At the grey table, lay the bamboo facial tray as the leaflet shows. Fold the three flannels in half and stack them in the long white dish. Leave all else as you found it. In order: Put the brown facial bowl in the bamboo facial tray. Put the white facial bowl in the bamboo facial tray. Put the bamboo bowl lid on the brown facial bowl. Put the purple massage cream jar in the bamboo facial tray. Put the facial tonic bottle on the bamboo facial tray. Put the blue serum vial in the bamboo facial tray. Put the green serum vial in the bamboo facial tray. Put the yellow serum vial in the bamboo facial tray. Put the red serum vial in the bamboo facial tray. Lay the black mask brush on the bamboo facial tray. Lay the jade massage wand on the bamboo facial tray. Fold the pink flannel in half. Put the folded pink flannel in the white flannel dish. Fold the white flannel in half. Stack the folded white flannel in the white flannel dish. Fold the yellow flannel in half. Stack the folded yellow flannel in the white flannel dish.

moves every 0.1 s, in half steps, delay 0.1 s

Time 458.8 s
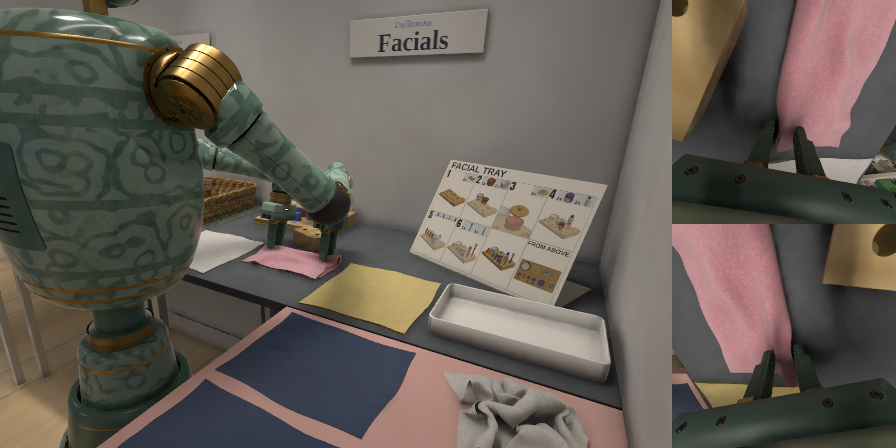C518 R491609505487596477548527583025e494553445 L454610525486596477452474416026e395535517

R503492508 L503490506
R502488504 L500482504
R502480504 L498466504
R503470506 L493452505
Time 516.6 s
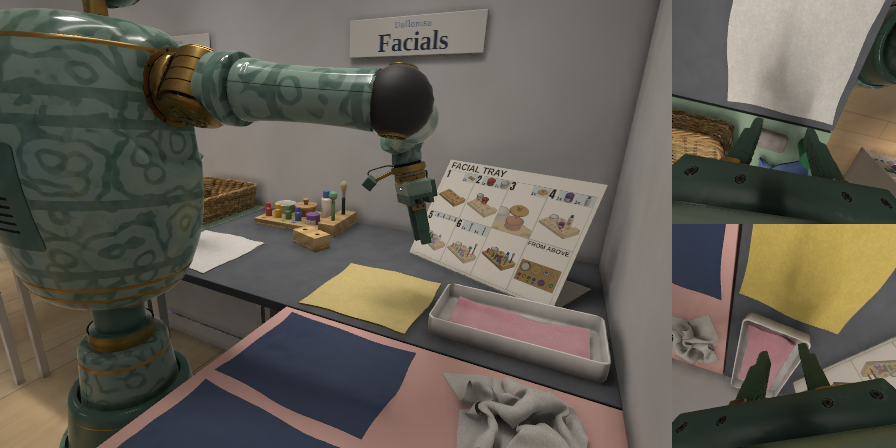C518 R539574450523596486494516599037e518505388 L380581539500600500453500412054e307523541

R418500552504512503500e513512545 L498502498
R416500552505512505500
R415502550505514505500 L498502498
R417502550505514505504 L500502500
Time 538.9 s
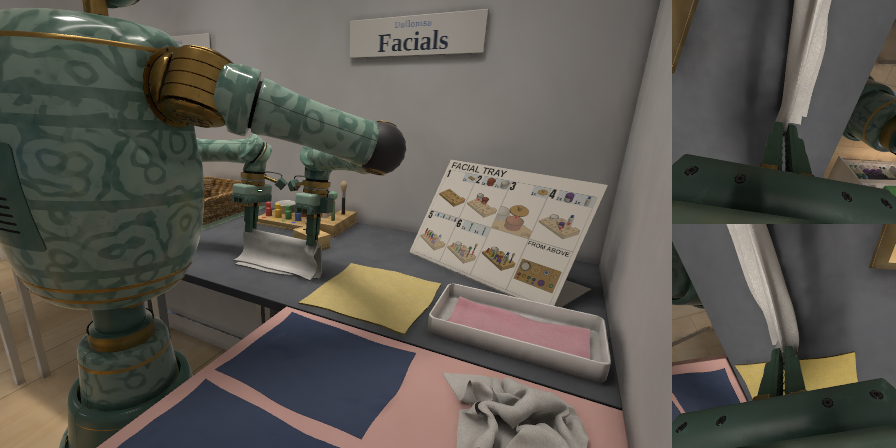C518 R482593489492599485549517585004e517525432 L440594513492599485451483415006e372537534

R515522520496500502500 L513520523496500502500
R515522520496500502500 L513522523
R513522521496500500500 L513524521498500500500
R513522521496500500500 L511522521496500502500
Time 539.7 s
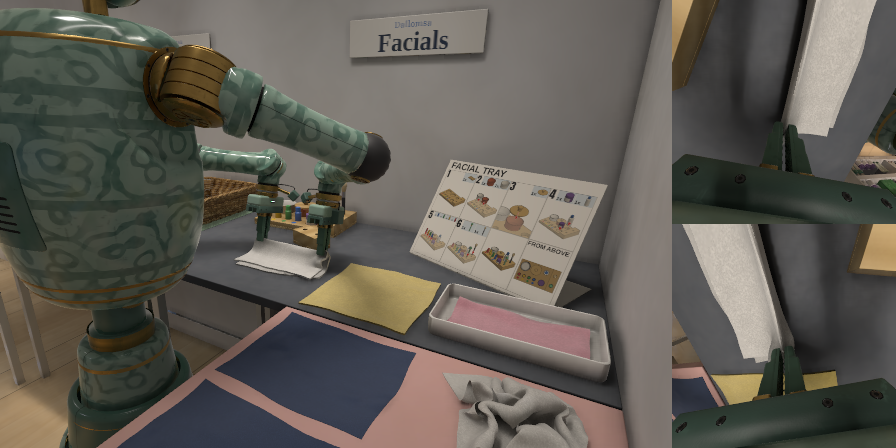C518 R488605499488597479549524584004e511531443 L446605523488597479452476416006e381539527

R510518517498500500500 L510520517498500500500
R510514513 L508516513
R507510507500500500500 L503510510
R504506503 L503504506
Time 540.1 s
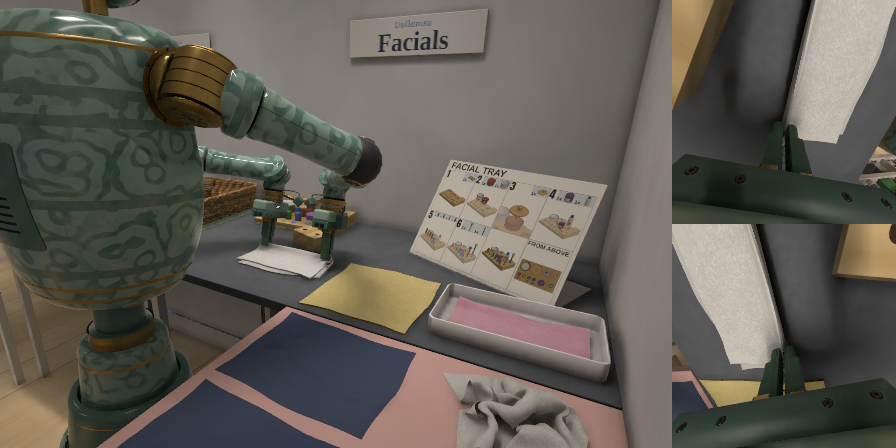C518 R490609503487597477548526584004e508533446 L448609526487597477452474416006e385539524

R502502502
hold
L498500502
hold
hold
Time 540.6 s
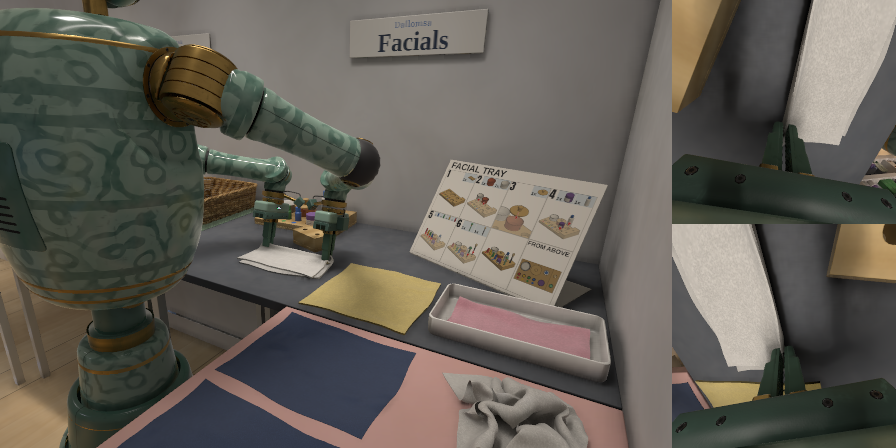C518 R491609503487597478548526584004e508533446 L448610527488597478452474416006e386539523

R502500504500500500512 L500498504500500502510
R505500507500500500522 L503498510500500502520
R505496509 L507496509
R505494509 L507494509
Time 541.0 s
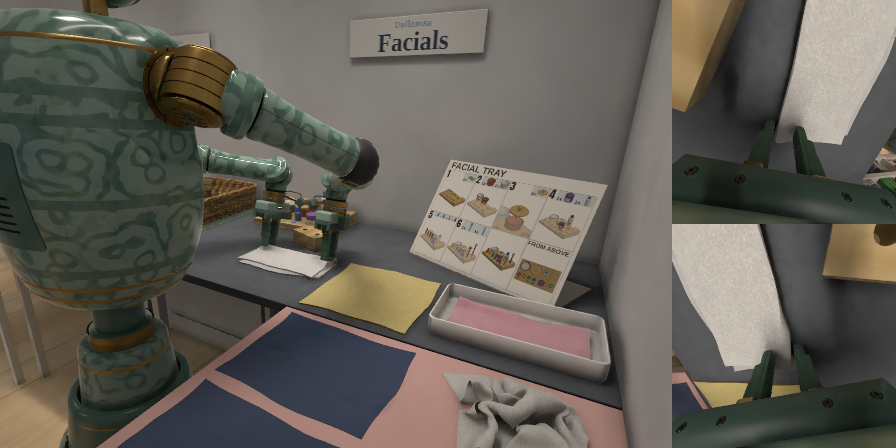C518 R492609505487597477548526584026e507533448 L449610529487597477452474416026e388538522

R503490508 L505490505
R503484506 L502482504
R503474506 L500470504
R503464506500502500500 L498458504
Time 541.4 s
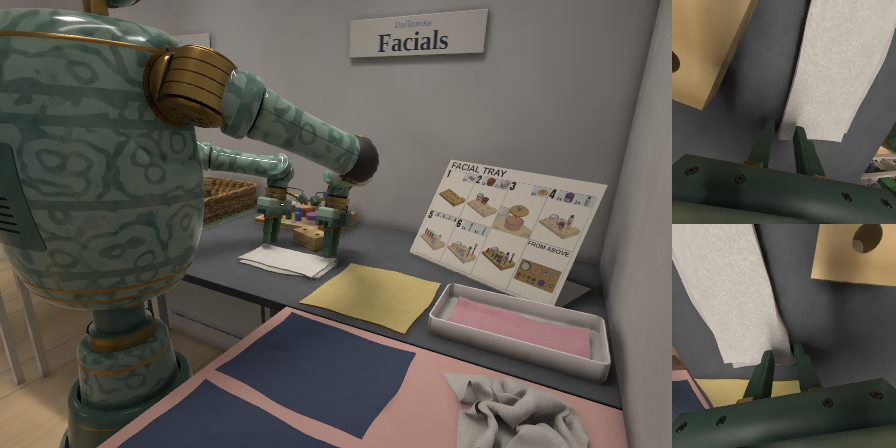C518 R493606506487597478548526584026e508532449 L449606530487597478452474416026e388536523

R502460502500514498500 L496452502502500498500
R502464498500526496500 L494452503504500498500
R499472494502532496500 L492460503506500497500
R497480490502534496500 L490468501506500497503
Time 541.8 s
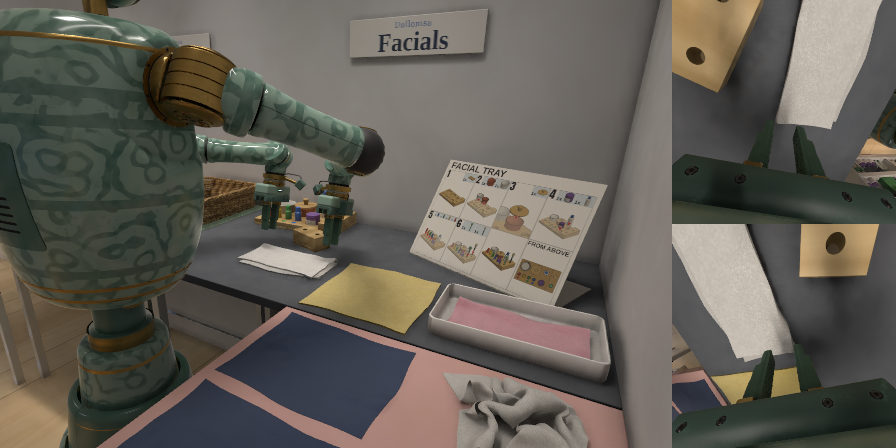C518 R493598506486597480562524575026e511527446 L448596531489597481451478416026e383534529

R497484490502536496500 L490472499506500497500
R495488491502536496505 L490476499504500498500
R495490489500536496500 L488478499504500498500
R495492489500536496510 L488480497506500497506
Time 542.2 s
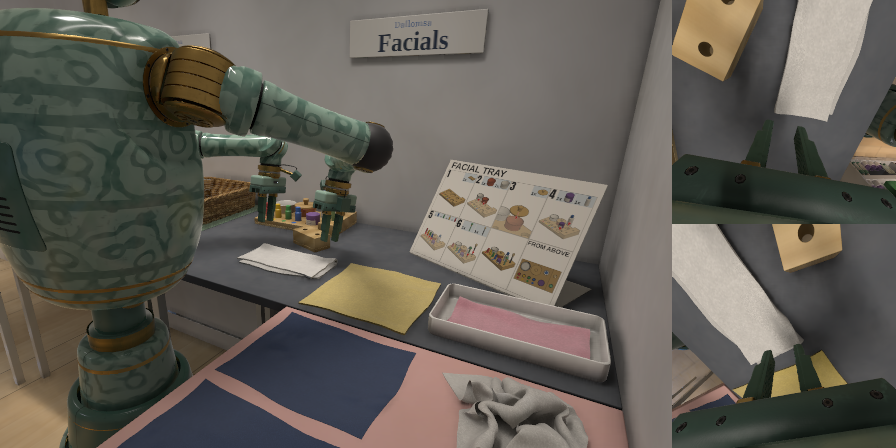C518 R492595504484598485581521555026e514525442 L446590531491598484451482415029e378533533

R496496486502534496500 L486482498506500497500
R496498486502534496515 L486484498506500497504
R494498487502536496500 L485484496506500497500
R495500489502536496505 L483486496506500497504
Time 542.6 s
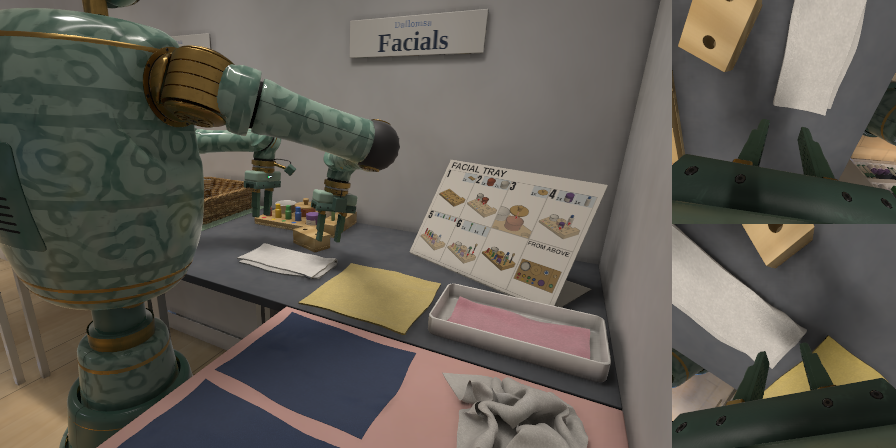C518 R491595501485598491594517530041e516524437 L443587530494599489451487414039e373532537

R494502487502534496500 L483486496504500498500
R494502487502534496505 L481486494504500498504
R496504486500536496500 L479488494506500497500
R496506486502536496503 L479490492506500497500
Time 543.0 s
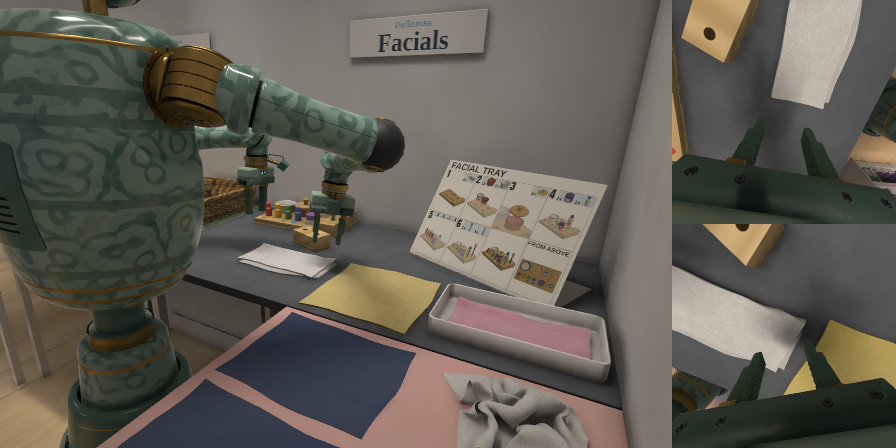C518 R491595498486599496599514504051e517523432 L439584529496600493450492414047e368531539

R496508486502536496500 L477490493506500497500
R494510487502536496500 L475490491504500498503
R495512489502534496500 L473492491504500498500
R497516488502534496500 L471494489504500498500
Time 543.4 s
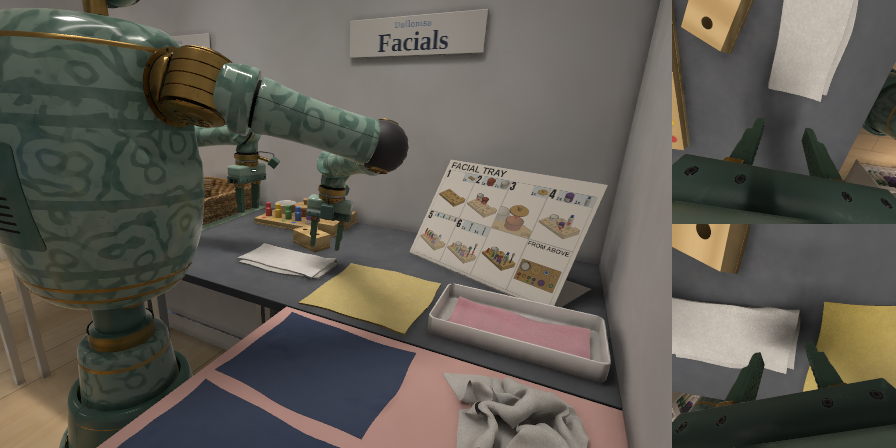C518 R490598496489599501597511476054e518524428 L434582527499600497450497413050e362531542

R497520488502534496500 L466494486504500500500e471504508
R499522490502534496500 L462494484504500500500
R499522492502526496500 L462496484
R497522494500518498500 L464500486
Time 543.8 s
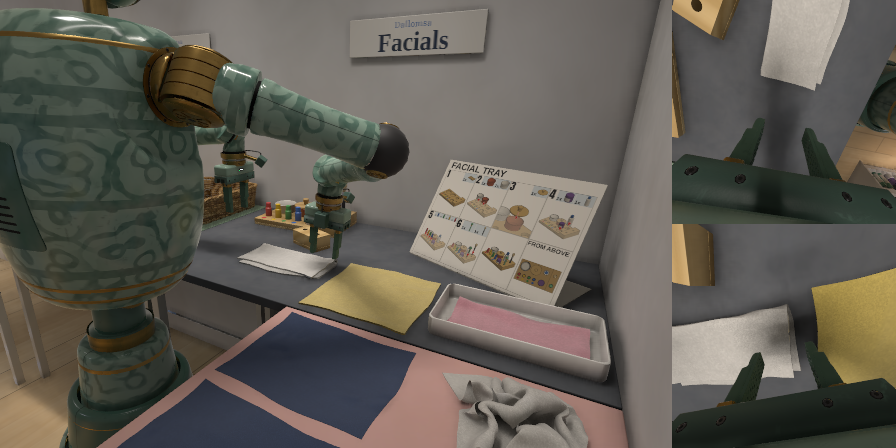C518 R489603494492600504588509454054e518525426 L426581524500600500450500413050e356531544

R498518496 L473500489500500500500
R500512498500502500500 L483500494
L492500497
hold
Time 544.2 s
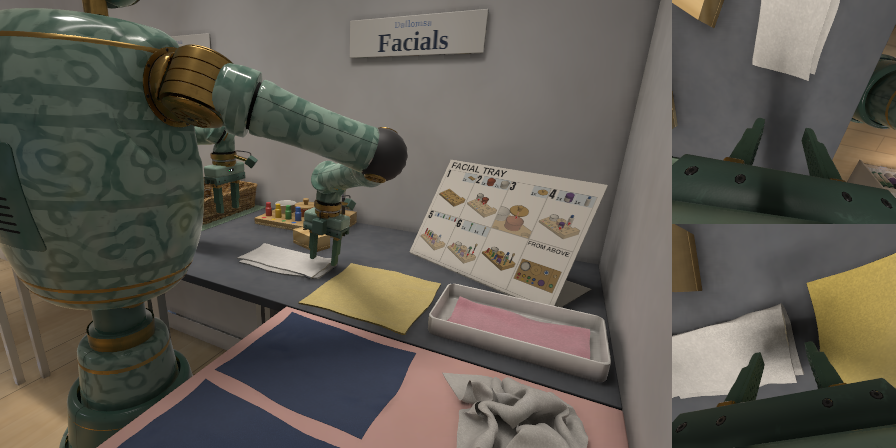C518 R489606493492600504586509450054e517527426 L422581523500600500450500413050e352531545

hold
R498500500 L500498498
R498504500
R496508500
R494510501
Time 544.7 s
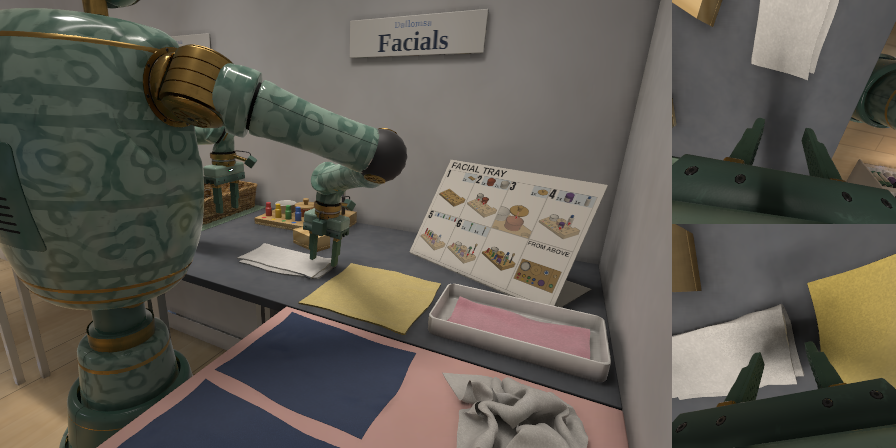C518 R489606493492600504586508450054e517527426 L422581522500600500450500413050e352531545

R492512501
R492516499502500498500
R494516499
R496512500
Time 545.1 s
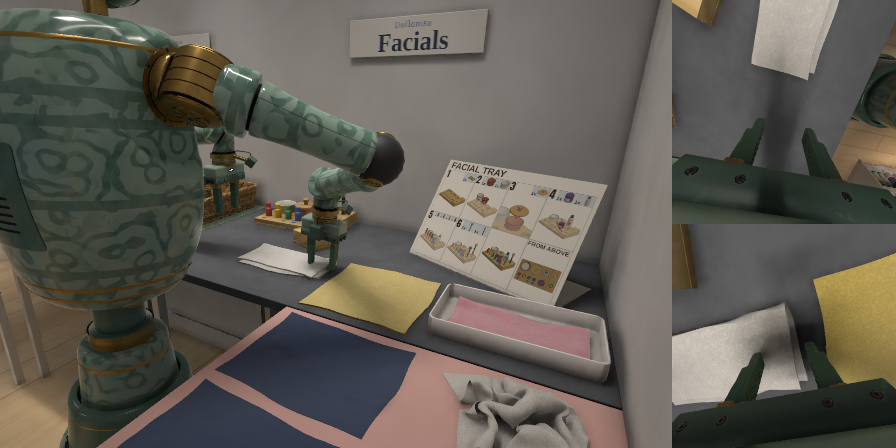C518 R487610494493600504587508450054e516529427 L422581522500600500450500413050e352531545

R500508500
R500504500
R500502500
hold
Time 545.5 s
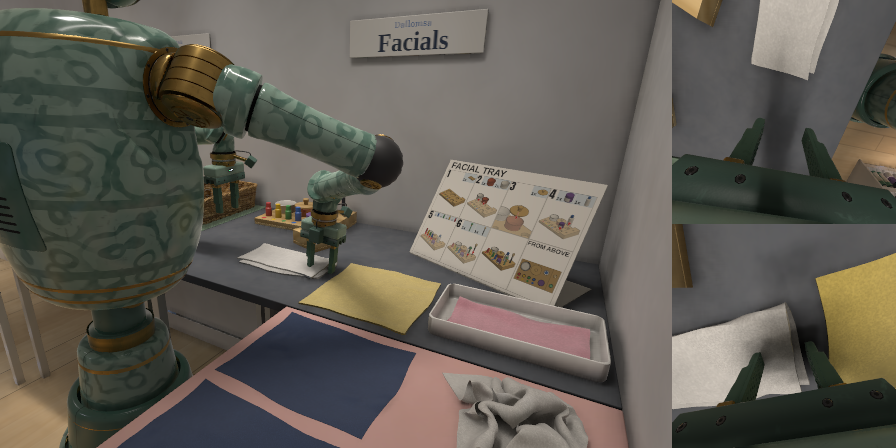C518 R487611494493600505587508451054e516530428 L422581522500600500450500413050e352531545

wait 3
R500502500
hold
R500502500
hold
R500504500
hold
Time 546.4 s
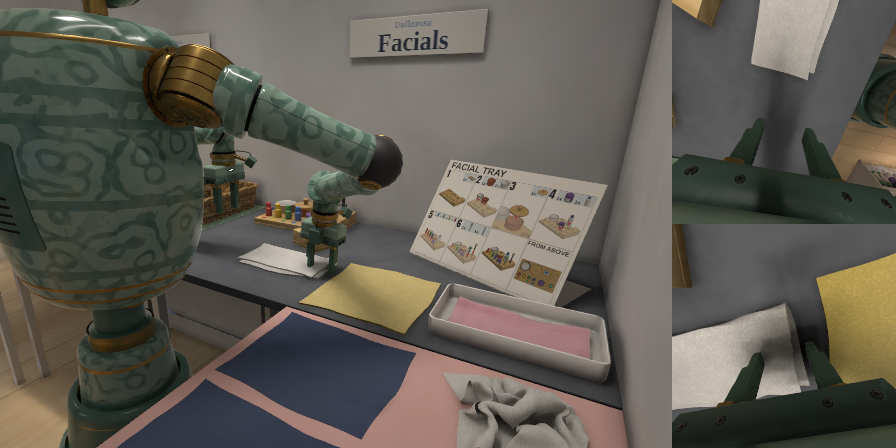C518 R487612494493600505587508451054e516530428 L421581522500600500450500413050e352531545

hold
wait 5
R498504500500500500497
hold
R498502500500500500496
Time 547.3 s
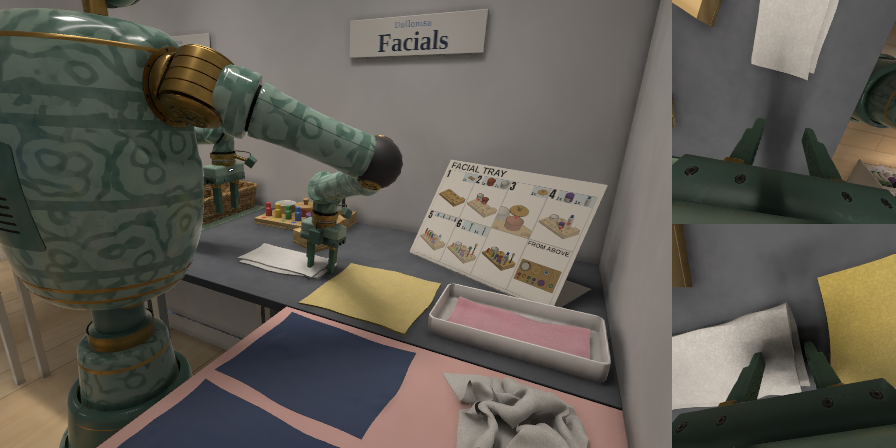C518 R487612494492600505587509451051e516530428 L421581522500600500450500413050e352531545

R496502500
R498504500500500500496 L500500500
R496504500
R498502500500502500496
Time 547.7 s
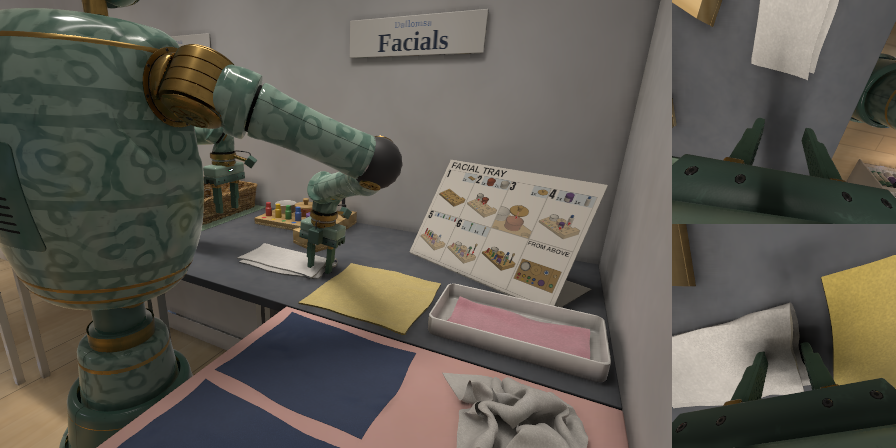C518 R486612494492600505587510451044e516531428 L421581522500600500450500413050e352531545

R496504500
R498504500500500500497
R496502500
R498504500500500500497
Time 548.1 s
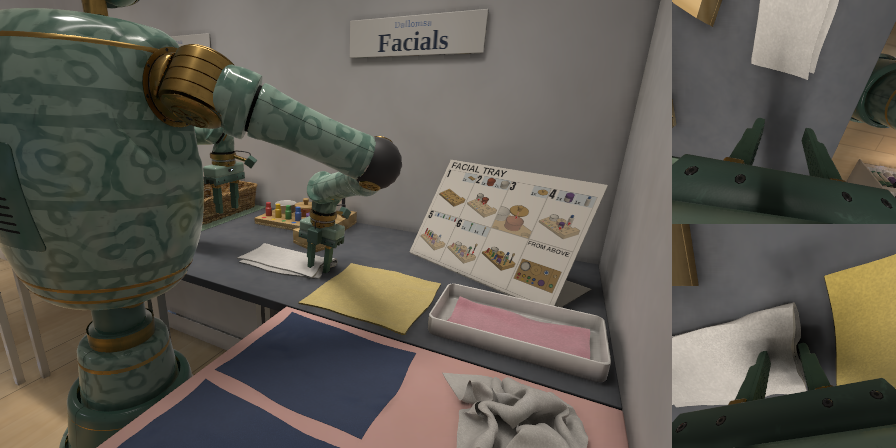C518 R486612495491599506586511451037e515531428 L421581522500600500450500413050e352531545

R496504502500500502500
R496502500500500502496
hold
R498504500500500502497
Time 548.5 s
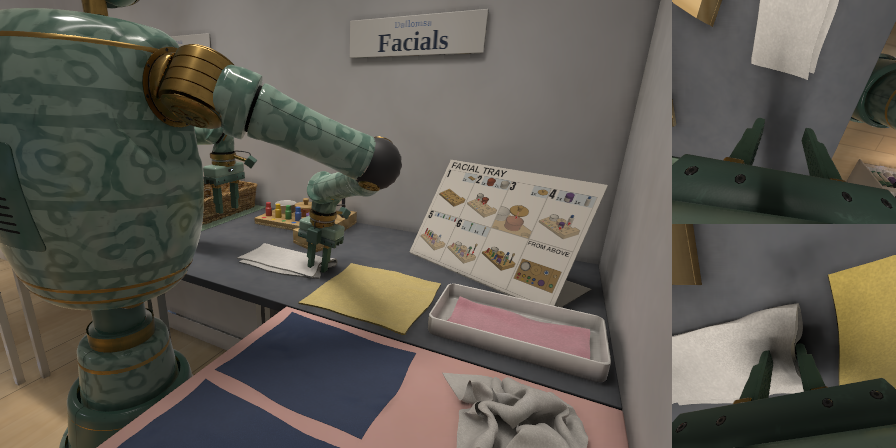C518 R485612495490599506586512451031e515531428 L421581522500600500450500413050e352531545

R496504502502500502500
R496502500502500502497
R496502500
R496504500500500502496
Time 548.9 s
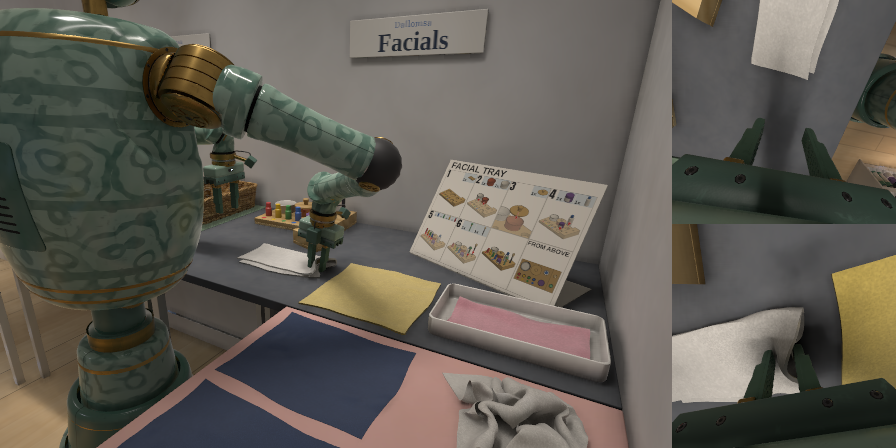C518 R484612495488599508586514451025e515531427 L421581522500600500450500413050e352531545

R496502502502500504500
R496502500502500504497
R496502502502500504500
R496502500502500504496
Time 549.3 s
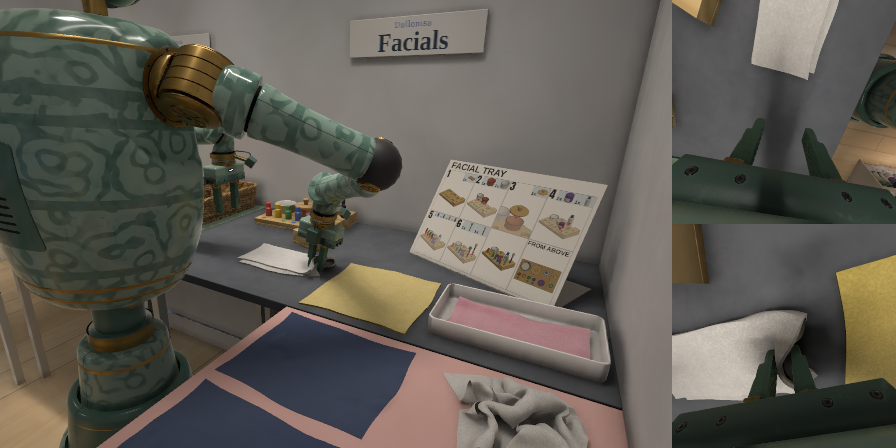C518 R484612496485598509585518451018e515531427 L421581522500600500450500413050e352531545

R496502500502500504500
R498504500502500504494
hold
R500504498
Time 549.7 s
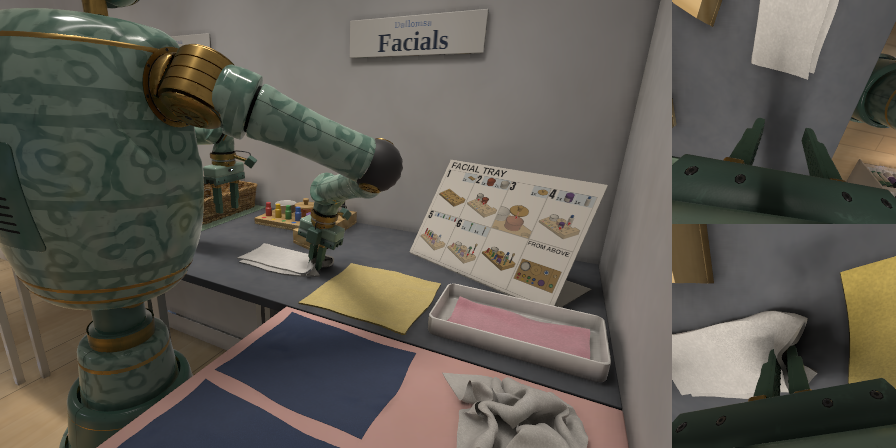C518 R483612496482598511585521452010e516531426 L421581522500600500450500413050e352531545

hold
R500504498498500500495
R500504498498500500495
hold
R502504498500500498500
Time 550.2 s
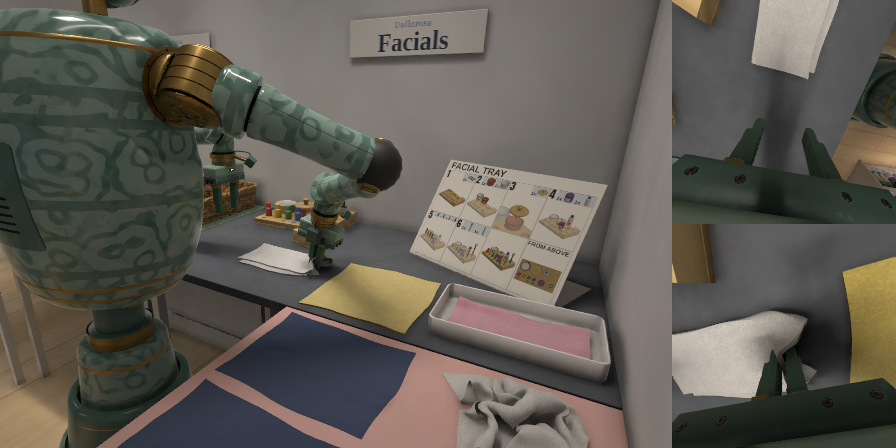C518 R483611497481598511585521452007e515531426 L421581523500600500450500413050e352531545

hold
hold
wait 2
R502498498
R502496498
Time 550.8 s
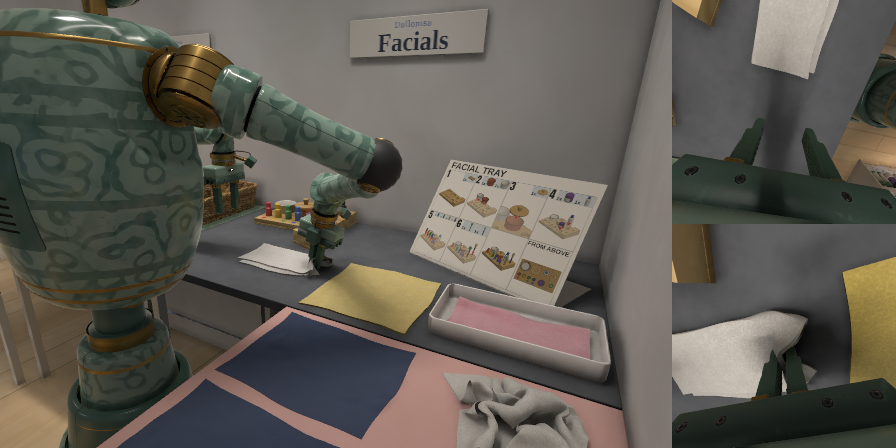C518 R483611497482598511585521452007e516531426 L421581522500600500450500413050e352531545

R502490498498502496500
R500482498496502497500
R498472500495500495500
R496466500495500493500
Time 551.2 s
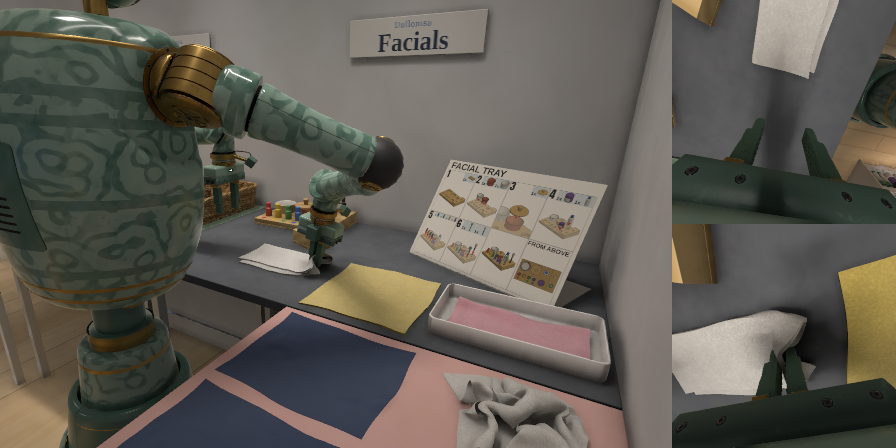C518 R483608496484598509585518451007e516529427 L422581522500600500450500413050e352531545

R496464500495500493500
R496464500495500493500
R496464500495500491500
R494464503493500489500
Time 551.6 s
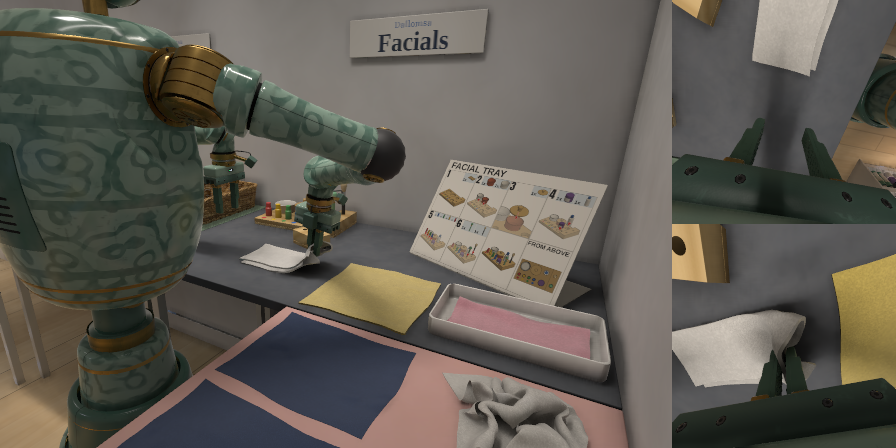C518 R482601496489599506586513450007e517527429 L422581522500600500450500413050e352531545

R494470503493500491500
R496478500495500493500
R498484500497500494500
R498490500498500496500
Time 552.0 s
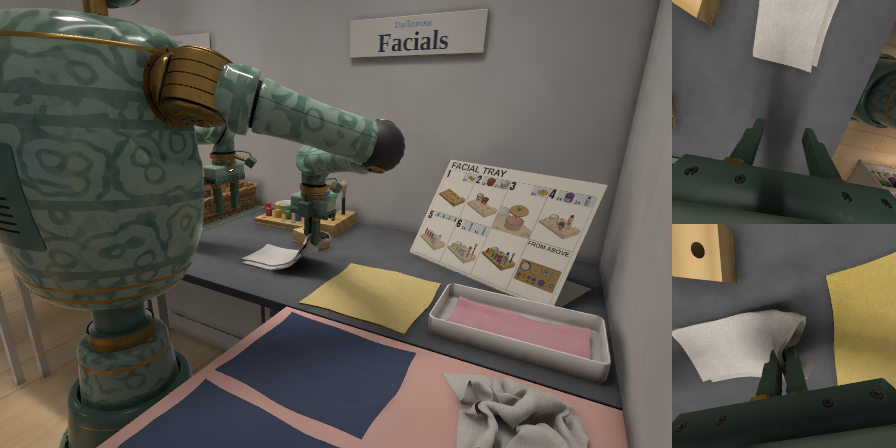C518 R481594497497600502586504450007e517523433 L421581523500600500450500413050e352531545

hold
R500498500
hold
hold
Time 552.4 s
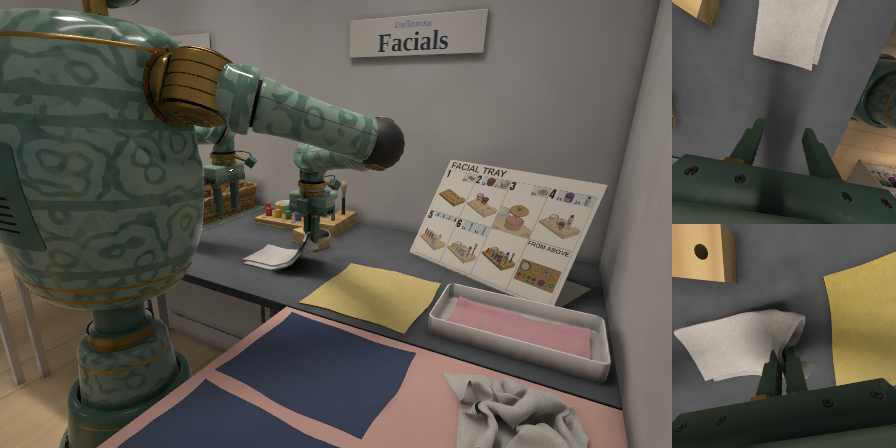C518 R481594497497600501586503450007e517523434 L422581522500600500450500413050e352531545

R500492498500500498500
R500484498498500496500
R500474500497500494500
R500462500495500493500
